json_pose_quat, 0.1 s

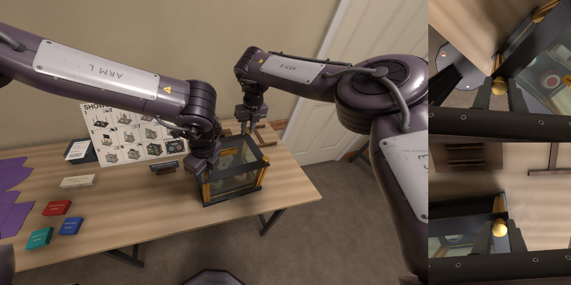R 632 -105 205, 0 0 -100, 31 -95 0, 23. L 415 49 203, 0 0 -100, 83 -55 0, 23. Base. Head 3 46. Camera 137 4 642, 69 4 -72, 5 -100 0
{"right": {"position": [0.632, -0.105, 0.205], "rotation": [0.001, 0.987, 0.158, -0.002], "gripper": 0.023}, "left": {"position": [0.415, 0.049, 0.203], "rotation": [0.002, -0.881, -0.474, -0.001], "gripper": 0.023}, "base": [0.000, 0.000, 0.000], "head": [0.051, 0.797]}

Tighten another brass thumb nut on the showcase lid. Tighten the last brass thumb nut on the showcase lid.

{"right": {"rotation": [0.000, 0.996, -0.090, -0.002], "gripper": 0.015}, "left": {"rotation": [0.002, -0.971, -0.240, -0.001], "gripper": 0.015}, "head": [0.054, 0.797]}
